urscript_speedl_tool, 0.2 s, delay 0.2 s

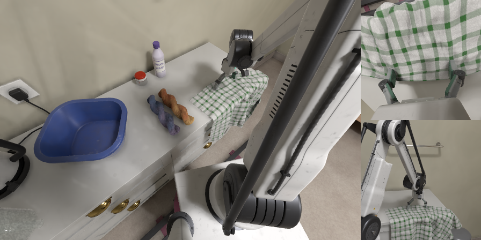R 248 565 578, 0 100 0, -81 0 -58, 126. Camera 1386, 0 86 52, 100 0 0

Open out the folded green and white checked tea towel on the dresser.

speedl(in_tool([-0.183, -0.024, -0.001, 0.00, 0.01, -0.03]), a=5)
rq_move(0)
